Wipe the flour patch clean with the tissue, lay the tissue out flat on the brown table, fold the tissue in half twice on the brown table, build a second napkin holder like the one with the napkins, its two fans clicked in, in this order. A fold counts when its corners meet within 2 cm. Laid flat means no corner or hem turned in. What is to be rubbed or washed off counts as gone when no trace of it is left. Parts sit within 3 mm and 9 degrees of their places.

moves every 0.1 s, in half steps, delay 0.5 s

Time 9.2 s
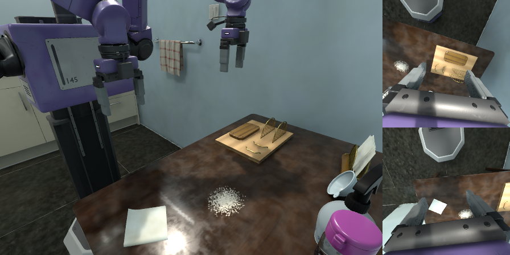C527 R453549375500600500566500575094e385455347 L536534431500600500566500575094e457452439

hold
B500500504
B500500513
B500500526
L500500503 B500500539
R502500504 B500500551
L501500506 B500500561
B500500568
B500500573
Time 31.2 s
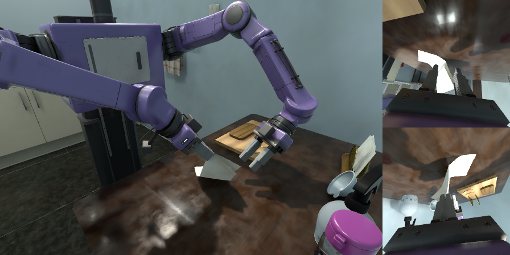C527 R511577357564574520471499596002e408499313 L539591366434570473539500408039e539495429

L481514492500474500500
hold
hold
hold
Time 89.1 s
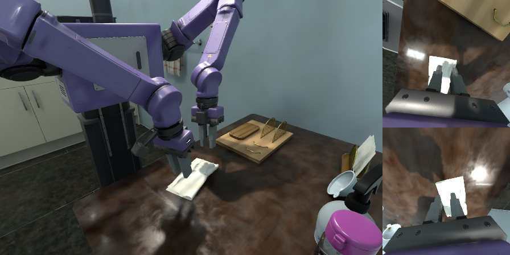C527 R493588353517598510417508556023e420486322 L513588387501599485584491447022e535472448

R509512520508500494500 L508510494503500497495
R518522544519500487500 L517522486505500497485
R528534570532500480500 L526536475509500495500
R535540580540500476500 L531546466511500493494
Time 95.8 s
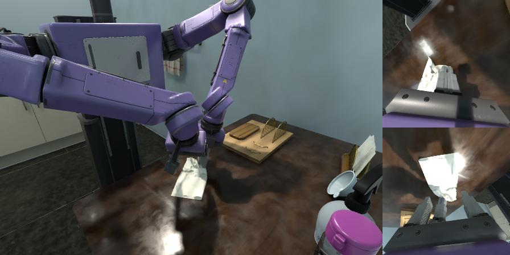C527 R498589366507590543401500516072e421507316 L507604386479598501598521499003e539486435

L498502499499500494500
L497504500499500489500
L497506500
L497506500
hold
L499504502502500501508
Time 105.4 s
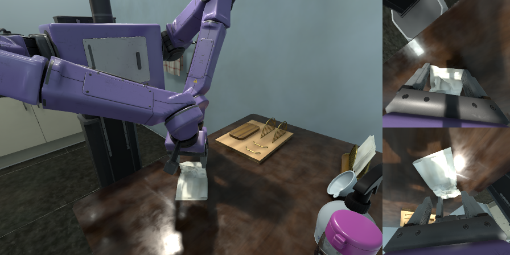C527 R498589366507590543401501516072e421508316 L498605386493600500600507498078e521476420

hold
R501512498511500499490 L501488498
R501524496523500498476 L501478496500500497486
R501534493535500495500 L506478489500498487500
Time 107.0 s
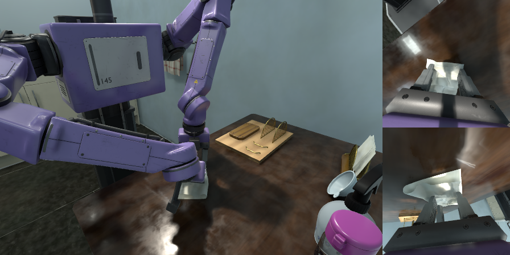C527 R498603365510577563401500516049e418526315 L500605382499600500600501502058e520476419

L500502500
hold
L500504500
L502502504500504500500
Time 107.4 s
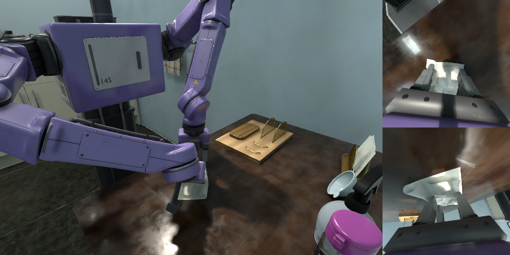C527 R498603365510576564401500516048e418526315 L500605382499600500600501502058e520477418

L502502510500506500500
L503502515500508500500
L503502521500512500500
L504502524500514500500
L504502527500514500500
L504502527500512500500
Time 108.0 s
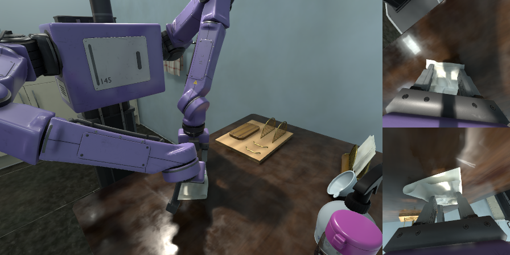C527 R498603365510576564401500516048e418526315 L500605383499600500600501501058e519477418

L504504524502512501500
L503504515
hold
hold
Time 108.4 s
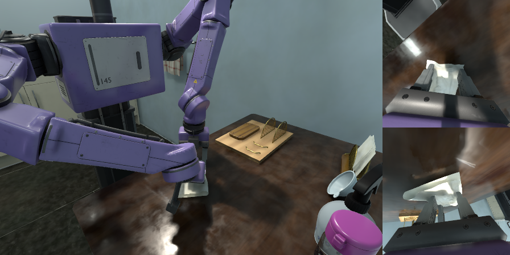C527 R498603365510576564401500516048e418526315 L501605386499600500600501494058e520476419

hold
hold
R498490499 L502492504
R499474494494500501509 L501480506500500500505
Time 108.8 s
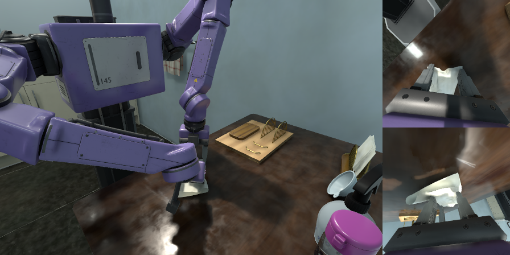C527 R498603365510576564401500516048e418526315 L501605389499600500599501487058e520475420

R500456482482500503500 L501466508494502501500
R497448466465500505510 L500458516490502500506
R494446454452500508500 L502452523486504501500
R495446449447500508505e514402511 L503450528483504502500e490448556
R497452453454500509500 L502458525485504503500e488456552
R499462463464500506500 L502468520489502501500e487466541
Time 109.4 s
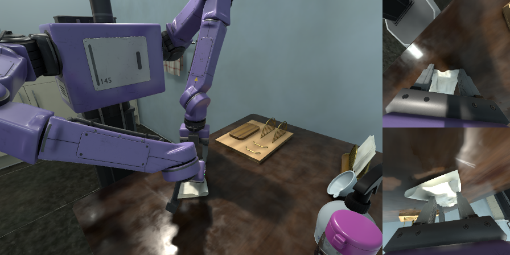C527 R498602365510577563401500516058e417525315 L502604390499600500599501487063e520474422

R499478476478500505500 L500482510e491482524
R499490489 L499492504497500500503e497492510
Le500498503
hold
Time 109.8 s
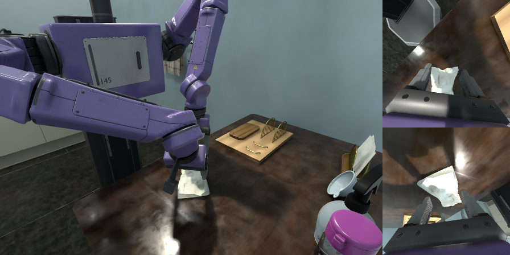C527 R497593358507590543401500516073e419510315 L502596393499600492599500485069e519465430

hold
hold
hold
R486492491500506500500 L500502497500484500496
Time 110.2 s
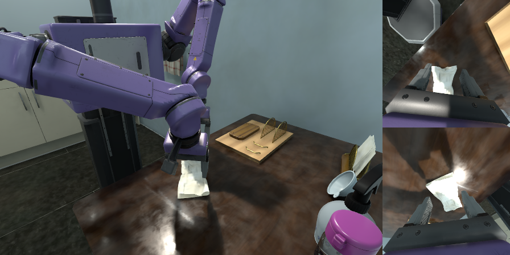C527 R497588353504596527401500516073e421502317 L502592396498599487599500484070e517461435

R471484482500514500500 L497504495502466501490
R452472471498524499500 L496506492503446503500
R440466463498530499500 L493508489505432504493
R432462460499534502500 L493508489505424504500
R431462459499536502500 L493510489505422504494
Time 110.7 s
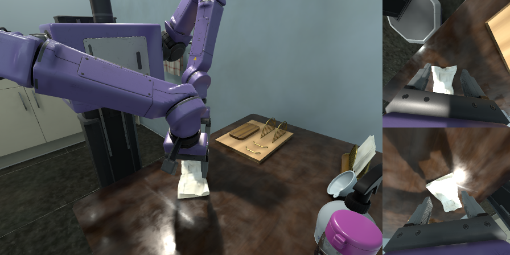C527 R497588353504596527401500516073e421502317 L502592396498599487599500484072e517461435

R431462459499536502500e405472489 L493510489505422504500
R431462459499536502500 L493510489506422505494
R429460457499536502500 L493510489506422505500e488510480
R429460457499536502497 L492510491503422505494e490510481
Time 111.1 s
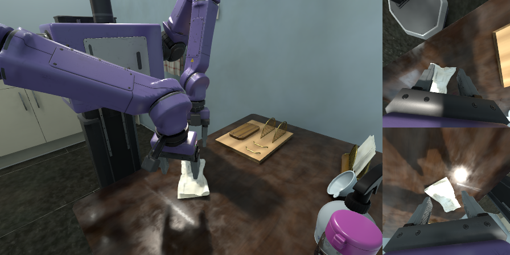C527 R490584349508596526404500528073e412497315 L501593395500599488599502512055e510460430

R429460457500536503500 L492510491505422504500e488510480
R429460457500536503500 L492508491505422504494e485510480
R429462457499534502500 L492510488505422504500
R432464457497534503500 L493510489505424504496
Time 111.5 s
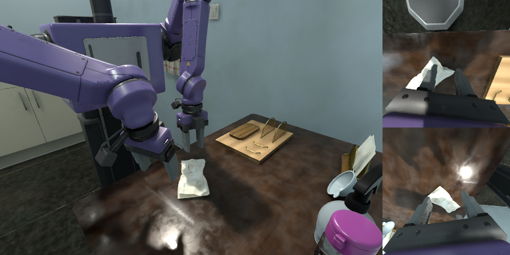C527 R478577342513596523412501548073e395491313 L500595393502600492583503556043e503460424

R444470464497528503500 L494508492505436504500
R458476473500522503500 L495506493502450504500
R474486484500512503500 L498504496500470503500
hold
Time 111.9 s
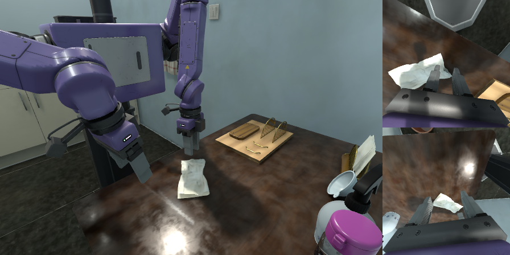C527 R466570334517597519425500566070e378489314 L499597391502600496548502588031e501462420

R497498497499502502500 L500500500
hold
L500500500500500500500
L500502500
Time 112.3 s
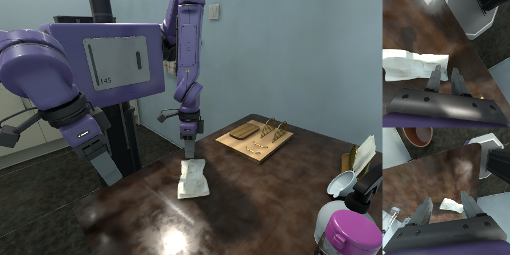C527 R455565328520597515438501578070e363491317 L498598389501600500509500600027e499464418

L498514499502500501500
L498526499
L500536497
L500538497
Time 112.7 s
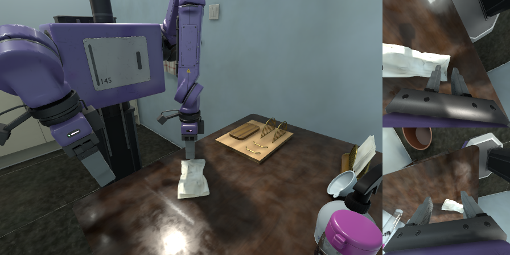C527 R454564327520597515440500580070e361491318 L498598389500600499502501600027e499464417

L500526500
hold
hold
hold
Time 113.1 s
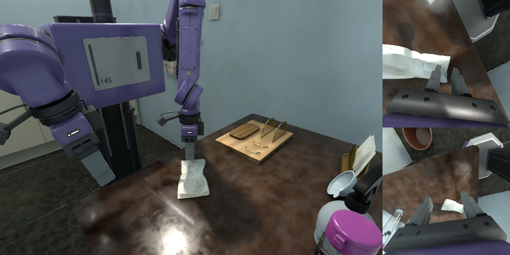C527 R454564327520597514440500580070e361491318 L497600389500600500502500600027e499466416

L500500500500498500500
L500502500
L500504500
L500506500
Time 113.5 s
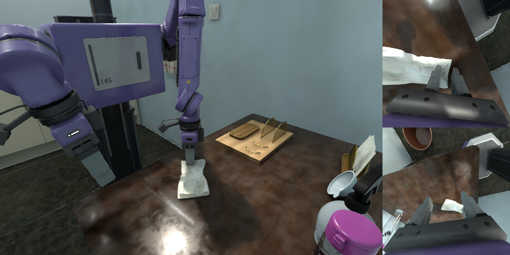C527 R454564327520597515440500580070e361491318 L497605389500600500502500600027e499469412

L500506500500500500493
L500506497
L499504494503500500494
L499504492
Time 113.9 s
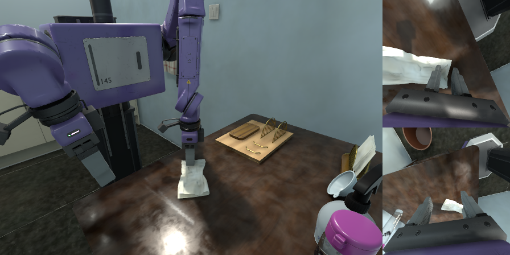C527 R454564327520597515440500580070e361491318 L497605389500600500502500600027e499470412

L499504492500500500494
L500504490
L500504490500500500495
L500504490
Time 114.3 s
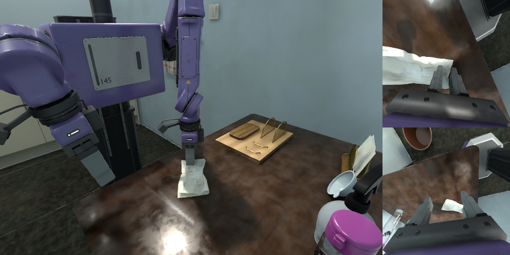C527 R454564327520597514440500580070e361491318 L497605388500600500501500600014e499470411

L500504490
L501504493
hold
L500504497
